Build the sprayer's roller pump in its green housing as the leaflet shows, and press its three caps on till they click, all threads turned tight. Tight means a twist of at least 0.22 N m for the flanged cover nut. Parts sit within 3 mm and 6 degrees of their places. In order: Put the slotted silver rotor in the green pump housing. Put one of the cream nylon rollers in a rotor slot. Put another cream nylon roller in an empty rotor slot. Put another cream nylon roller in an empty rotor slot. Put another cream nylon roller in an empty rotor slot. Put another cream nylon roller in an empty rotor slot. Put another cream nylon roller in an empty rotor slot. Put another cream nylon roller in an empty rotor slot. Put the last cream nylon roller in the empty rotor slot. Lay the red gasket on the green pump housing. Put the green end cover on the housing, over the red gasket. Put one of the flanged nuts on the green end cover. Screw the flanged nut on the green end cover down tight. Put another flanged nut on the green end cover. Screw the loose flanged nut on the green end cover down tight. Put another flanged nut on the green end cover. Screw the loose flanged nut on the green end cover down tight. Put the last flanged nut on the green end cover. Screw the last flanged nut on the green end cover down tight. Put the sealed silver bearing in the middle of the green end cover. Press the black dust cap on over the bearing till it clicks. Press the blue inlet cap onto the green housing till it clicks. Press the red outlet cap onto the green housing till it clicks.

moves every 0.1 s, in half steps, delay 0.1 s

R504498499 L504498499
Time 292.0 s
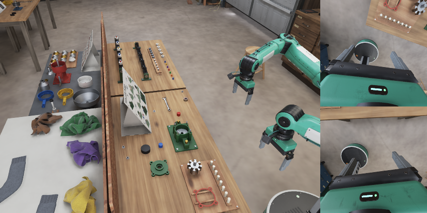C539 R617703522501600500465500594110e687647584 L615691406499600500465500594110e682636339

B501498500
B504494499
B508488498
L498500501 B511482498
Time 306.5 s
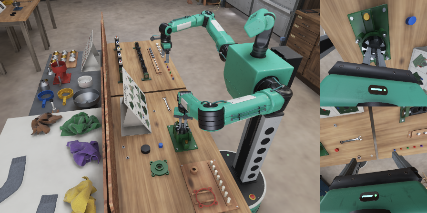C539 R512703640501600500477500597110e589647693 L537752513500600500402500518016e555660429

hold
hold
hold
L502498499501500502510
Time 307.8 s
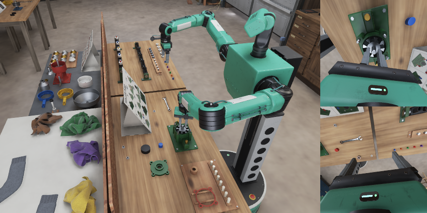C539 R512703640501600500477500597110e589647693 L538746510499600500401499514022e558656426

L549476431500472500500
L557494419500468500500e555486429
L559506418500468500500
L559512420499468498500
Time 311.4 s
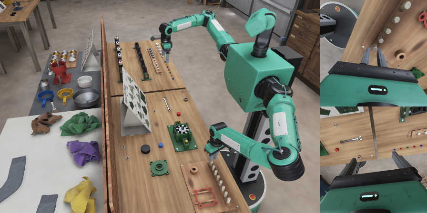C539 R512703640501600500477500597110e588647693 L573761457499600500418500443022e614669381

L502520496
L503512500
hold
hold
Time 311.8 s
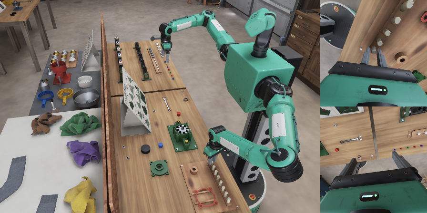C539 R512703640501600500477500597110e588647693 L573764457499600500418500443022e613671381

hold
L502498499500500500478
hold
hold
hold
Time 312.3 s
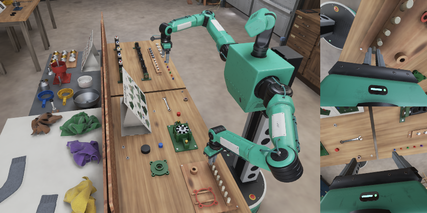C539 R512703640501600500477500597110e588647693 L573764457500600500418500443012e613670381

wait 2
L503482500
L498464504
Re497496497 L482452525e465476511
L462448552e425472528
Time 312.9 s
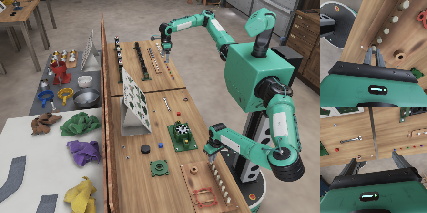C539 R512703640501600500477500597110e588647693 L572757459499600500418499443012e611667382

L449450570e402474542
L446454579e397474551
L446456579
L446456579
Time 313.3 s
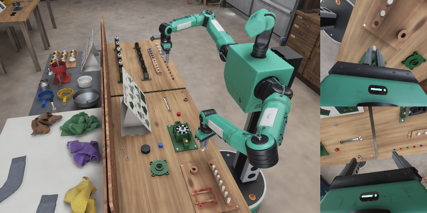C539 R512703640501600500477500597110e588647693 L559747476500600500418500443012e589662393

L446456579
L444458580
L443468581e425480572
L441478582e429486577
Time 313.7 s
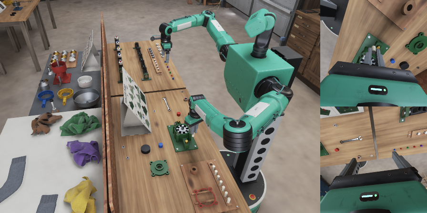C539 R512703640501600500477500597110e589647693 L545737496500600500418500443012e571657408

L439488584e434498578
L441498582e440508578
L449516573e447516577
L460532559
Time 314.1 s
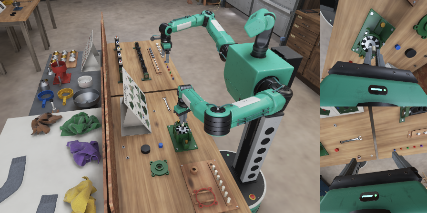C539 R512703640501600500477500597110e589647693 L533738512500600499418500443012e557658426

L479538531
L495534507
L505520496
L503506495500498500500
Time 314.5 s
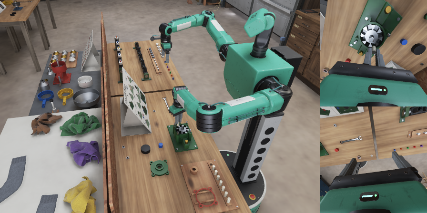C539 R512703640501600500477500597110e589647693 L530745517500600500418500443012e554663431

hold
hold
hold
hold
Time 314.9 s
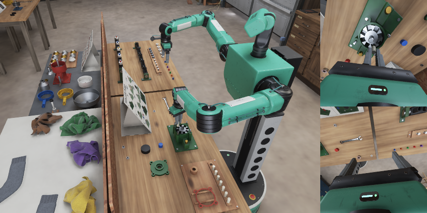C539 R512703640501600500477500597110e589647693 L530745516500600500418500442012e554663431

hold
hold
hold
L503498497
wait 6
L504504499
L504512499
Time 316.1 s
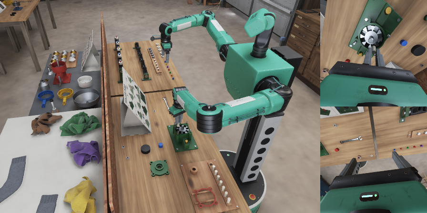C539 R512703640501600500477500597110e589647693 L530746516500600500418500442012e554663431

L504522499501500502500
L503528500
L502530499
L502528499
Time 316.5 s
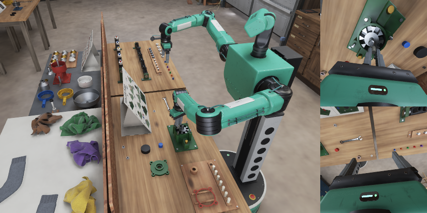C539 R512703640501600500477500597110e589647693 L530752516500600500418500442012e554667431

L504516499
L504504499
hold
hold
L502498499500500500510
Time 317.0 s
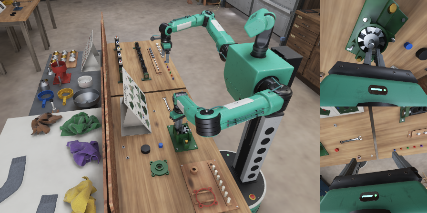C539 R512703640501600500477500597110e589647693 L531754516499600500418499442012e554668431

L502498499500500500509
hold
hold
hold
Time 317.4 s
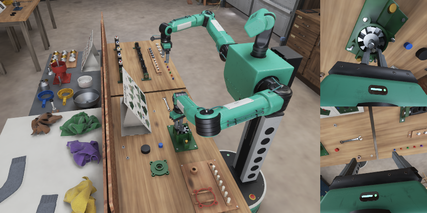C539 R512703640501600500477500597110e589647693 L530754516499600500418500442021e554668431

hold
L502474499
L505452493
L520450471
L536460447e532468448
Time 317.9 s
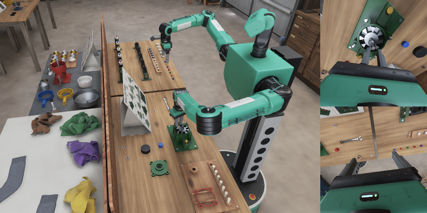C539 R512703640501600500477500597110e589647693 L532746514499600500418499442021e556664428

L548476426e545474432
L556492414
L560502412
L559506415
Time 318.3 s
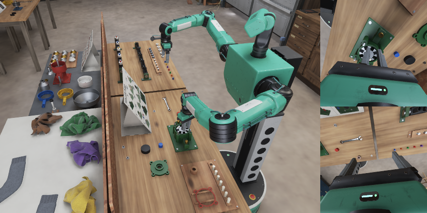C539 R512703640501600500477500597110e589647693 L544744496499600500418500442021e568660411

L558514416
L558520416e576506432
L558524416e581506435
L556526417e588512437
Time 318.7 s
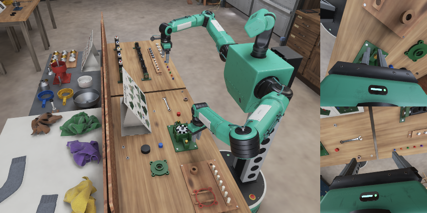C539 R512703640501600500477500597110e589647693 L556748478499600500418499442021e586662395

L556528417499502498500e594514441
L555528416e599512447
L556528417
L554528421
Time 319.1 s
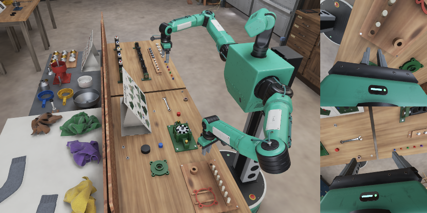C539 R512703640501600500477500597110e588647693 L568755459500600500418500443021e609665383

L546524436e597526469
L531520453e571524483
L516510476e535514495
hold
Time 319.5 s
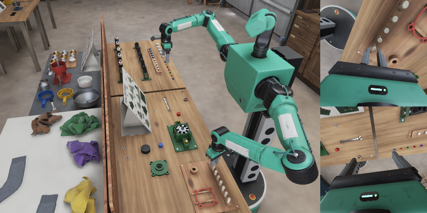C539 R512703640501600500477500597110e589647693 L575759448500600500418500443021e626670378

hold
hold
hold
hold
L502500499
